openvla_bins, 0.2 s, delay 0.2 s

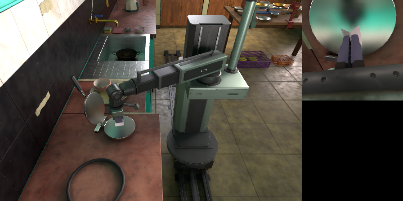R -172 103 1065, 1 77 64, 19 63 -75, 2. Base. Camera 840, 0 -76 -65

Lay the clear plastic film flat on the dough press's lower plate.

128 132 132 128 128 128 14 128 128 128
